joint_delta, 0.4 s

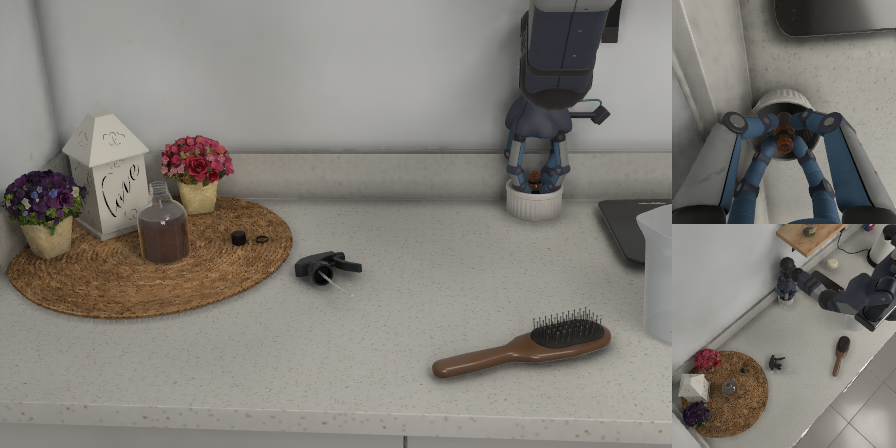R joints 92 39 58 1 -97 -138, -22 -508 47, 0 0 -100, 71 70 0, 25, tips 0 -20 146, 20 0 146, 0 21 146, -20 0 146. Torso joints 595. Base. Camera 129 890 609, 11 -90 -41, -99 -11 -4

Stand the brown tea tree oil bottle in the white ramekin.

R500500504499496501505t500497500i503500501m500503501r497500500 B500500500
